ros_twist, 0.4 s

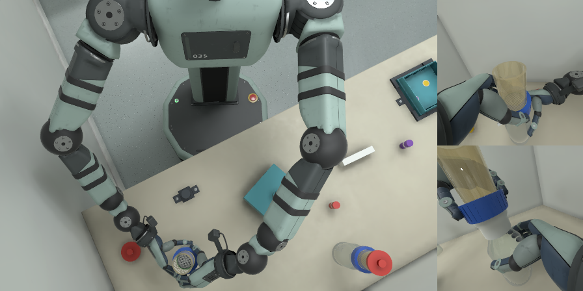R 604 -98 861, 8 93 -35, 100 -9 -1, 63, tips 12 2 104, 18 77 105, 3 78 105, -11 78 102. L 604 -97 955, -36 -54 -76, -83 56 -1, 59, tips 13 -4 105, 17 -75 106, 3 -76 105, -11 -72 102. Base. Camera 512 -16 1906, -21 1 -98, 4 100 1

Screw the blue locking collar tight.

right_twist: {linear: {x: 0.000, y: -0.002, z: 0.001}, angular: {x: 0.00, y: 0.00, z: 0.34}}
right_gripper: {position: 0.048}
right_thumb: {thumb_x: 0.001, thumb_y: -0.010, thumb_z: 0.003}
right_index: {index_x: -0.001, index_y: 0.003, index_z: -0.001}
right_middle: {middle_x: -0.001, middle_y: 0.003, middle_z: 0.000}
right_ring: {ring_x: 0.000, ring_y: 0.000, ring_z: 0.000}
left_twist: {linear: {x: 0.000, y: 0.000, z: -0.002}, angular: {x: 0.01, y: 0.00, z: -0.31}}
left_gripper: {position: 0.044}
left_thumb: {thumb_x: 0.000, thumb_y: 0.000, thumb_z: 0.000}
left_index: {index_x: 0.000, index_y: 0.000, index_z: 0.000}
left_middle: {middle_x: 0.000, middle_y: 0.000, middle_z: 0.000}
left_ring: {ring_x: 0.000, ring_y: 0.000, ring_z: 0.000}
cmd_vel: {linear: {x: 0.000, y: 0.000}, angular: {z: 0.000}}
